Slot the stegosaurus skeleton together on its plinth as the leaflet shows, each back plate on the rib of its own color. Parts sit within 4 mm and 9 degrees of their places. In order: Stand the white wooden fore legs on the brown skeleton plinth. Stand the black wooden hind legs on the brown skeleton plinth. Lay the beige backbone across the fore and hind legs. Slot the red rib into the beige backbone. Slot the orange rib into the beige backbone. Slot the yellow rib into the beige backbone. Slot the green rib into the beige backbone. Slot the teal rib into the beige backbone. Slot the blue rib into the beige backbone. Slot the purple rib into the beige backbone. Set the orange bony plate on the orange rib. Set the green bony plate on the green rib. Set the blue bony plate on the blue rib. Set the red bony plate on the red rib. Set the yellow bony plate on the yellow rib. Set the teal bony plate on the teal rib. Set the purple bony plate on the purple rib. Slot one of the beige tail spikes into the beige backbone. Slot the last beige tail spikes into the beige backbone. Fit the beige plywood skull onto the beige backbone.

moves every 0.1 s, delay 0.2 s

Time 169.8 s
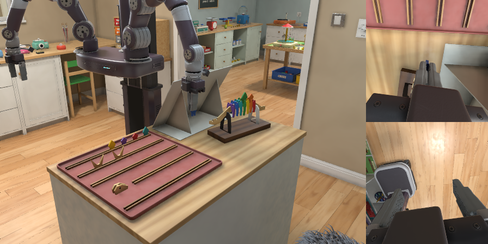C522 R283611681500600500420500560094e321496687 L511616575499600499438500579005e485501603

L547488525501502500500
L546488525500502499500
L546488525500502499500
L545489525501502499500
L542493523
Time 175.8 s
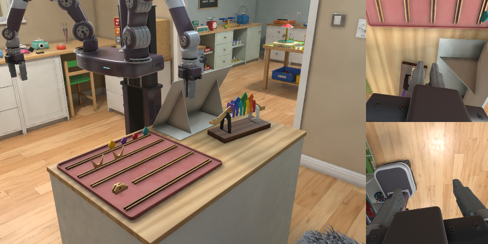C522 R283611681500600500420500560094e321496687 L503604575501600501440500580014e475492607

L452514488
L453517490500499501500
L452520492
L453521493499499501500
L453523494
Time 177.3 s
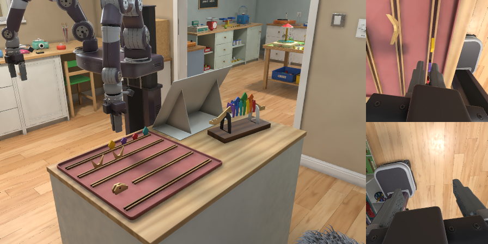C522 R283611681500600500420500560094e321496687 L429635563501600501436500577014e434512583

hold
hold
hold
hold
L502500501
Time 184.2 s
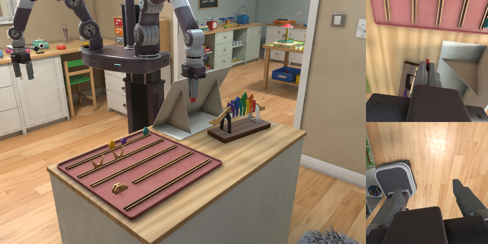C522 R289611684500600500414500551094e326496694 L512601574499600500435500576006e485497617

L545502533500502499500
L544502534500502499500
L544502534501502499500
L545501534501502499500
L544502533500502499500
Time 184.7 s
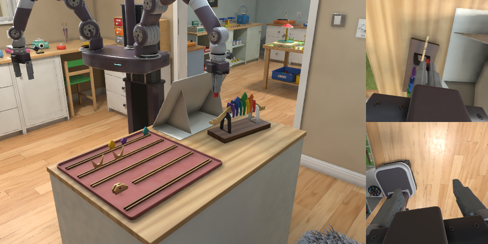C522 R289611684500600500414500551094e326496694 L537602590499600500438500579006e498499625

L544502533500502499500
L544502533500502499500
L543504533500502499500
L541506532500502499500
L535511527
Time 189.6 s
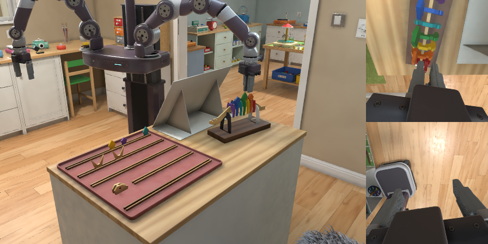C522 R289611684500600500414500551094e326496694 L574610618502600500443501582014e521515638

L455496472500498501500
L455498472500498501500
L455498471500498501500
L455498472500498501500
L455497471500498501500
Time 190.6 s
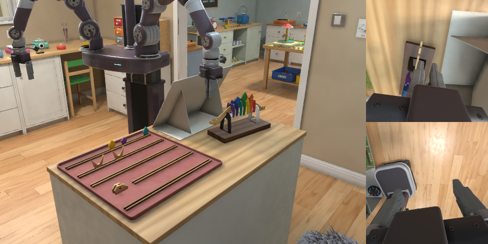C522 R289611684500600500414500551094e326496694 L526606587502600501438500579014e494499623

L456498472500498501500
L455499472499498501500
L454501474499498501500
L453503476499498501500
L453506478499498501500
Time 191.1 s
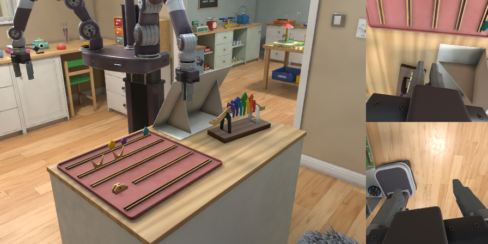C522 R289611684500600500414500551094e326496694 L501606571502600501435501576014e481498615

L453508481500498501500
L451511484500498501500
L451514486499498501500
L450516489499498501500
L452518492499498501500
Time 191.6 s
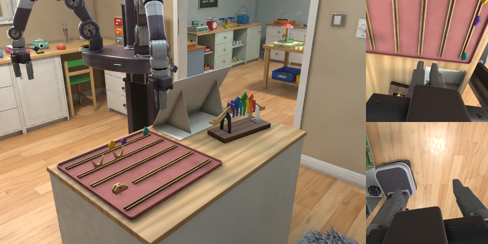C522 R289611684500600500414500551094e326496694 L474610561502600501432501574014e467501607

L452520495500498502500
L452522497500498502500
L453525500499498501500
L455525501
L456525501499498501500
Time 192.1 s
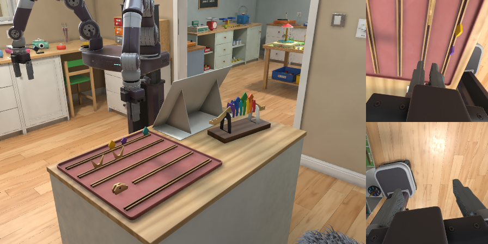C522 R289611684500600500414500551094e326496694 L447622557501600501430500571014e453509600

L460525502
L466525502
L475523501
L486519501
L495512501
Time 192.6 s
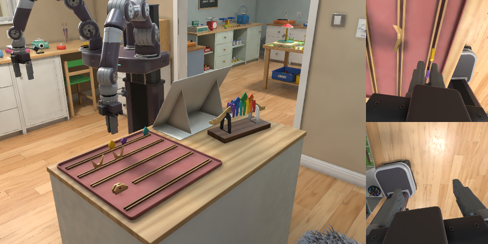C522 R289611684500600500414500551094e326496694 L425636558501600500428500570014e438520596

L499505501
L500501500
hold
hold
hold
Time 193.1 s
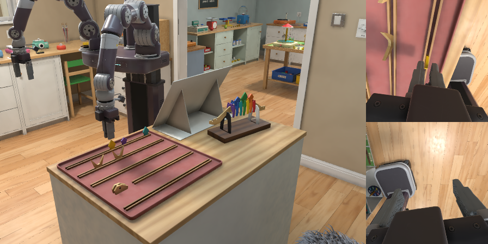C522 R289611684500600500414500551094e326496694 L422640558500600500428500570014e435525595

hold
L502499501
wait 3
L500505501
L500511501500499499500
L501512501
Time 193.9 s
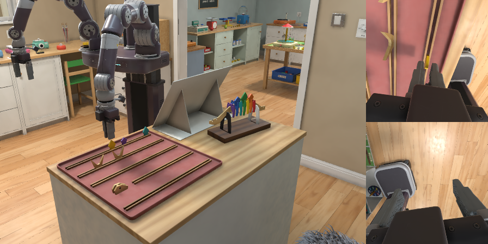C522 R289611684500600500414500551094e326496694 L423640558500600500428500570014e436525595

L501510501
L501509501
L501508500
hold
L501501501
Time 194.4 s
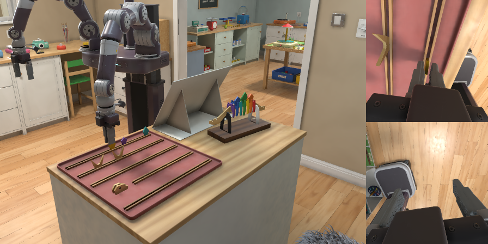C522 R289611684500600500414500551094e326496694 L422647558501600500428501569014e435530593

hold
hold
L501499501500500500486
hold
L500499500
hold
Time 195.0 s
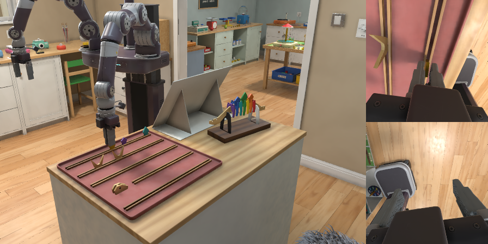C522 R289611684500600500414500551094e326496694 L422648558501600500428501569006e435531593

hold
hold
L501489501
L503477501
L510468503
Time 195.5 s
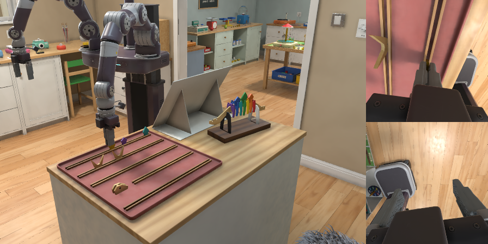C522 R289611684500600500414500551094e326496694 L422647558501600500428501569005e434532593

L518464505500501500500
L529465507
L538470509501501500500
L543475511501502500500
L545478511
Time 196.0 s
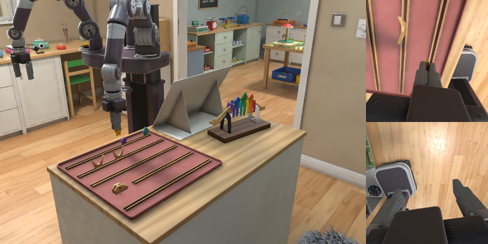C522 R289611684500600500414500551094e326496694 L432630561500600499428501570005e441516598

L547478512501502499500
L547478512501502499500
L547478512501502499500
L546479512501502499500
L547480512500502500500
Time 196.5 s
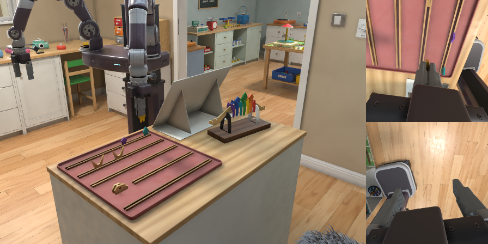C522 R289611684500600500414500551094e326496694 L457617566500600499431500572005e456504605

L548481513500502500500
L548482514501502499500
L548483515501502499500
L548485517500502499500
L549487518500502499500
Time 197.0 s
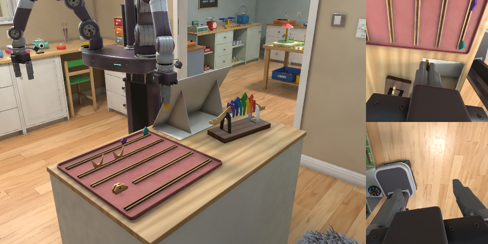C522 R289611684500600500414500551094e326496694 L483607573500600500434500575005e470496614

L549489519501502499500
L548491520501502499500
L548494522500502499500
L548496523500502499500
L548497524
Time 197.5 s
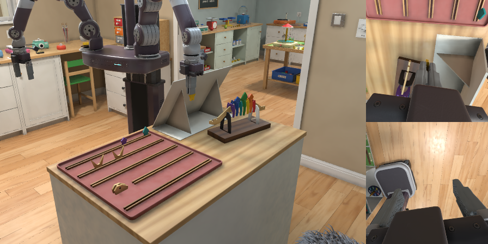C522 R289611684500600500414500551094e326496694 L510601583500600500437500578005e482493622

L547499525501502499500
L546500526
L546501526500502499500
L546502526500502499500
L546503526500502499500
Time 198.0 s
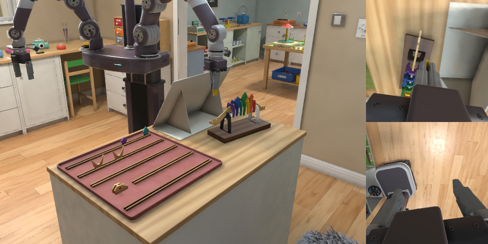C522 R289611684500600500414500551094e326496694 L536600596500600500440500580005e495496628

L546503526500502499500
L543504525
L539506523500501499500
L533509519
L522511513
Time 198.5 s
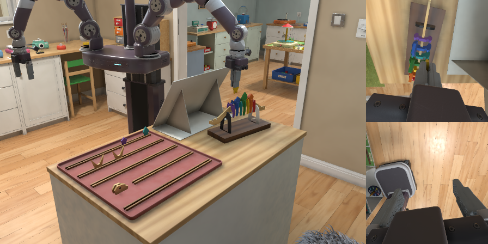C522 R289611684500600500414500551094e326496694 L560602609500600500442500582005e509503634

L512512507
hold
L500502501
hold
hold
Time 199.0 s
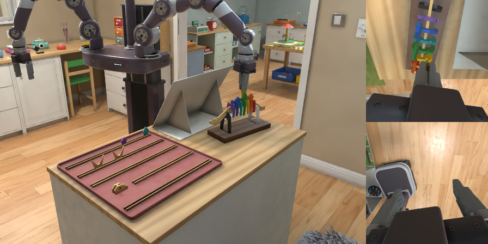C522 R289611684500600500414500551094e326496694 L569607614500600500443500582005e516510636

hold
L500499500
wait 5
L499499501
hold
L499499500
hold
hold
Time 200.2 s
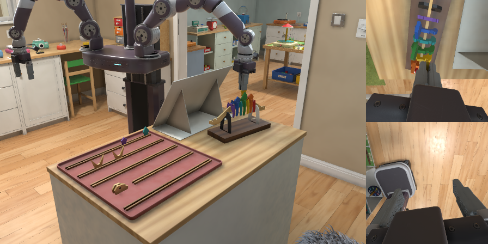C522 R289611684500600500414500551094e326496694 L568607614500600500443500582005e516510636

L500502500500501500500
L500504501
L500505501
L499505500
L499506500
L499507501
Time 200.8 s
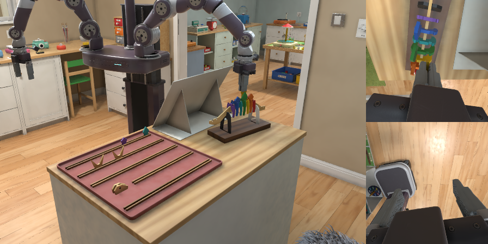C522 R289611684500600500414500551094e326496694 L568609614500600500444500583005e517511636

L500508501
L500507500
L499504500
hold
hold
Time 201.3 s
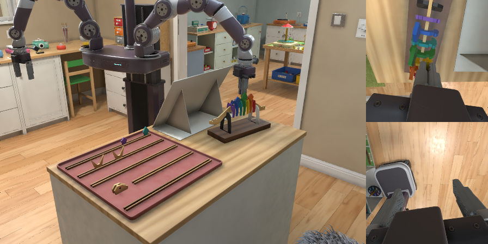C522 R289611684500600500414500551094e326496694 L569613614500600500444500583005e518514636

hold
hold
L500500501500500500510
L500500501500500500509
hold
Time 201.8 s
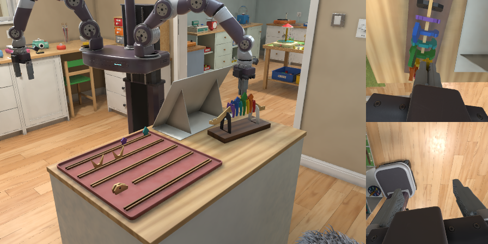C522 R289611684500600500414500551094e326496694 L568613614500600500444500583005e518514636

L499499500
hold
hold
L500497500
L500489500
L498481499
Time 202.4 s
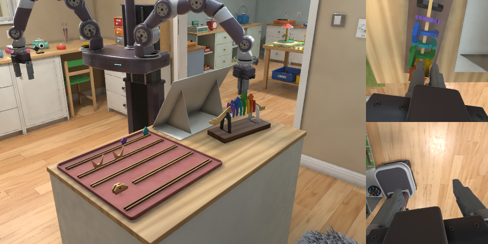C522 R289611684500600500414500551094e326496694 L568614614500600500444500583014e518514636

L491477495
L482479489
L470485480
L461491474500499500500
L457494471500498500500
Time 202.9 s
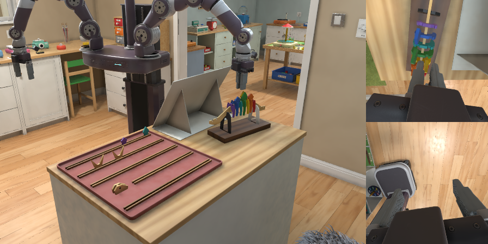C522 R289611684500600500414500551094e326496694 L565605611501600500444501583014e513507635

L456496470500497501500
L455497469500497501500
L456498470500498501500
L456498471500498501500
L455498471500498501500
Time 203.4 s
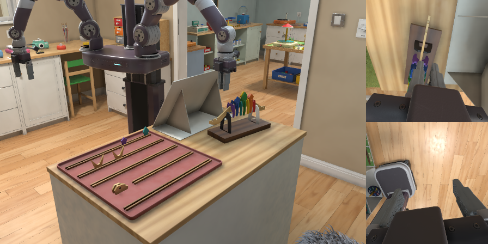C522 R289611684500600500414500551094e326496694 L541602596501600500440501580014e500499628

L455498472500498501500
L454499474500498501500
L452501478500498501500
L450503482499497501500
L448505489499497501500
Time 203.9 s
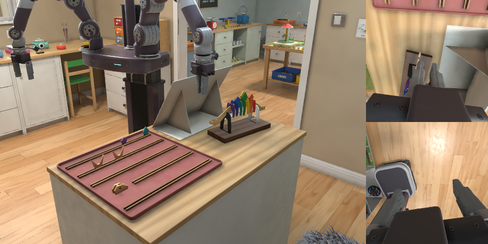C522 R289611684500600500414500551094e326496694 L516601580501600501437500578014e487496620

L448508495500498501500
L449510502500498501500
L450512509500498501500
L451513515499498501500
L454515520499497501500
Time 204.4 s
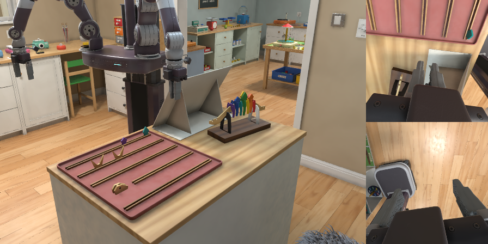C522 R289611684500600500414500551094e326496694 L488605575501600501434500575014e473494617

L457518525500497501500
L462521525500498501500
L470526521500498501500
L477531517
L484534512500499501500
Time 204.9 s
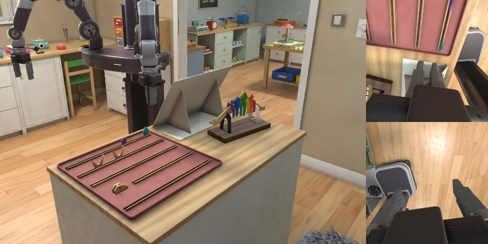C522 R289611684500600500414500551094e326496694 L463614586501600500430501572014e461495617

L490534508500498501500
L495531506
L497528504
L499524503
L500518502
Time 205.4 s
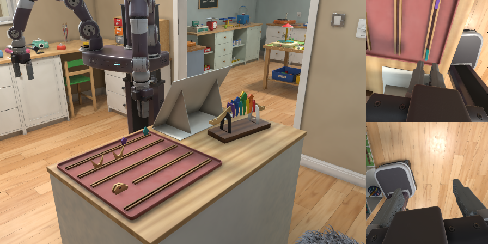C522 R289611684500600500414500551094e326496694 L455632592501600501428500570014e456508608

L500509501
hold
hold
hold
hold
